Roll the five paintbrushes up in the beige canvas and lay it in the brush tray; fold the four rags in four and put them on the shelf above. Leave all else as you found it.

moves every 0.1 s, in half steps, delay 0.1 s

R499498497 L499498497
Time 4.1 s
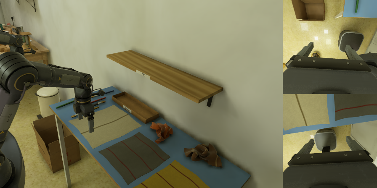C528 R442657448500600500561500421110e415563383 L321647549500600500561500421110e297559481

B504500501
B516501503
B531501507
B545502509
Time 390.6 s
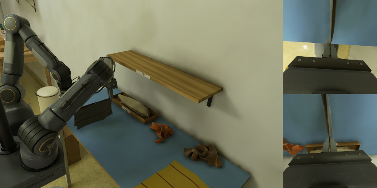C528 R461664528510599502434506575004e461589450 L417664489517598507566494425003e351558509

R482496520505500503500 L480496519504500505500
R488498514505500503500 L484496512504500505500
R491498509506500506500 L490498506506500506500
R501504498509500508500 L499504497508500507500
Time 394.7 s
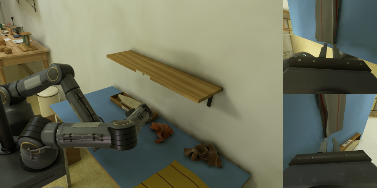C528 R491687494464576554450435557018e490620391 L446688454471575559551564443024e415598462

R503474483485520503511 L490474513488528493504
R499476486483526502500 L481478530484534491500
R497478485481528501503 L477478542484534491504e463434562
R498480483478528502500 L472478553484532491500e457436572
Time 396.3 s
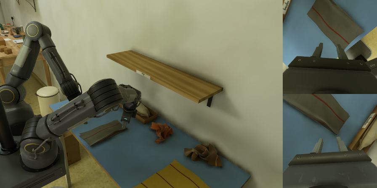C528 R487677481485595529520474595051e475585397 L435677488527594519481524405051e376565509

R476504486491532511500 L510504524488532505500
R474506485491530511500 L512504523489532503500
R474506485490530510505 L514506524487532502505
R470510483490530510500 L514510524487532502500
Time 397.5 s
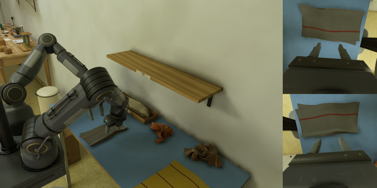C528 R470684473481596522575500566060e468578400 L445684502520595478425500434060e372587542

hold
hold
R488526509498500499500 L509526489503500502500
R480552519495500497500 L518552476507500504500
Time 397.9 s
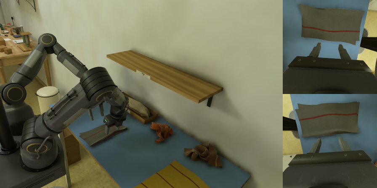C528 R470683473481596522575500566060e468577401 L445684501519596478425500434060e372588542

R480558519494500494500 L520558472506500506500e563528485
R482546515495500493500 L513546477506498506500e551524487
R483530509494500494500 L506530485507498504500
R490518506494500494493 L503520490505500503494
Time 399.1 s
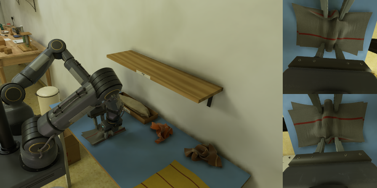C528 R465697478483597520575500566033e473583413 L450697495517597480425500434034e385594539

R498500499503500502500 L497504501497500496500
R498500499505500503493 L497504501497500498493
R498500499504500505500 L497504501497500498500
R498500499504500505494 L497504501497500496494
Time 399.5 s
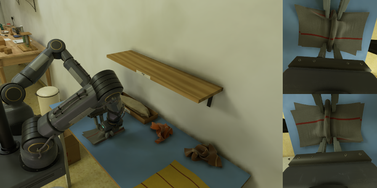C528 R465697478481596522575500566023e474584411 L450696495519596478425500434023e384595540

L497504501496500495500
R498500499503500502492 L497504501496500495491
R498500499503500504492 L497504501497500498491
R499500497504500505495 L497504501497500498500
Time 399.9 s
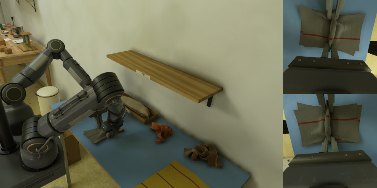C528 R465697478479595525575500566010e475585409 L450696495522594475425500434008e382595542

R498500499504500505495 L497504501497500496500
L497504501497500496500
R498500499502500501500
hold
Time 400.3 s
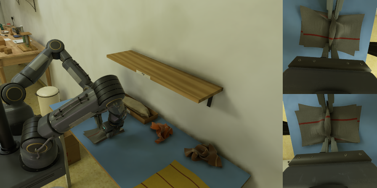C528 R465696478476593527575500566007e476586406 L450696495524593473425500434008e381596543

hold
R498484499 L497486501
R498466499 L497468501
R498452499 L497454501500500500495
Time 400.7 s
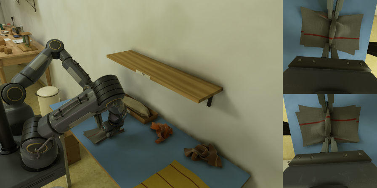C528 R465695478476593527575500566007e476586406 L450695496524593473425500434007e380596543

R498446499 L496448503
R499442502 L498442503
R501442503 L500440504
R501440503 L499440506
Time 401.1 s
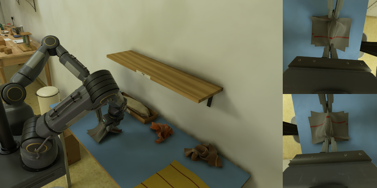C528 R465683478476593527575500566007e471580402 L450683496524593473425500434004e375591543

R500436504 L499438506501500498500
R501432510506500494500 L499432511504500493500
R504428518510500490500 L501426519509500489500
R505420528512500486500 L504420530512500486500e457466487
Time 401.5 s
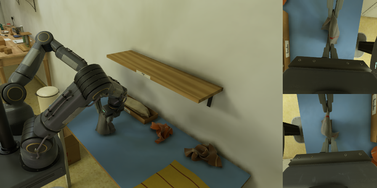C528 R466669480479593530575496566007e465574398 L450670498527593475425504434004e369585541

R507418536512500486500 L507418536514500487500e457472487
R507414541512500486500 L509414542512500486500
R509412542513500485500 L506412542513500485500
R505412540514500483500 L504414541513500485500
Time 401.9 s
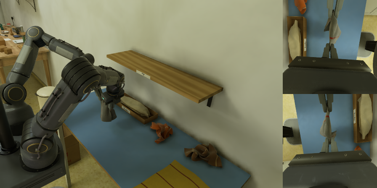C528 R468652488488592538574483565007e457569395 L452652506536592484426517435004e360578538

R504414537514500483500 L504414539516500484500
R504414539514500483500 L501412539516500484500
R502414538514500483500 L502414538516500484500
R502412538514500483500 L501414539515500481500
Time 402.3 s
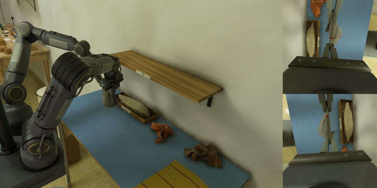C528 R469634496499588547571467562007e451564394 L453634514547588493429533438004e350571533

R502416538514500483500 L501416539515500481500
R502416542516500484500 L500414541516500484500
R502414542516500484500 L501416544516500484500e473490487
R503414543517500482500 L502416545514500483500
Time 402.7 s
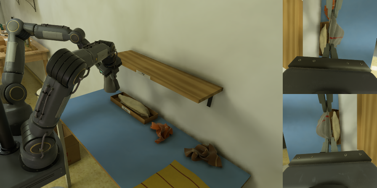C528 R469616505510582557566452558005e447562395 L453616523557582503434548442004e342567528

R504414546515500481500 L503414548515498481500
R505410549516500479500e510502524 L504408550518498480500
R504408550518500480500 L505406553519500479500
R506404554521500480490 L505404556519500479500
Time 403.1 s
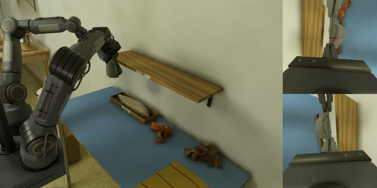C528 R470599514519574564559439553005e447562399 L454600532567574511441561448004e337565525

R509406558520500477500 L506406558519500479500
R513424558520500477500 L511424559519498479500
R518442558519502479500 L517442560519498479500
R524466555516502484500 L525466558516500484500
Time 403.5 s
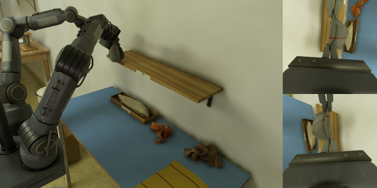C528 R473579528530559575547422542004e449562407 L457580546578559521453577458004e336565524

R532482557511500488500 L531480559512500486500
R540490559509500489500 L537490560509500489500e534526537
R544492561508500491500 L541492562508498491500e539530540
R545494559509500491500 L542494560508498491500
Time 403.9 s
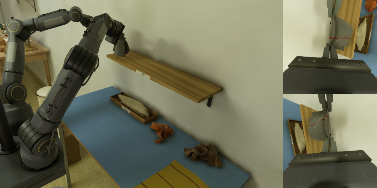C528 R480575541535550579540416536004e451565417 L464576559583550525460584465004e341569530

R547496556510500490500 L543494558510500490500
R547496551509500489500 L543494554510500490500
R545498546508500491500 L542496549508498491500
R542498540506502494500 L538496542506498494500
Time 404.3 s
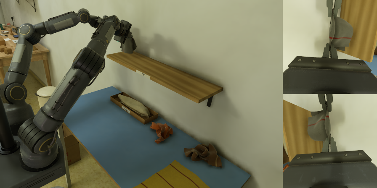C528 R490574553538543582534411531004e455571429 L474575572586543528466589470004e350575537

R539500533504502497500 L535498536
R535502531 L532500532
R533504530501500498500 L531504531501500498500
R533504528 L528506527
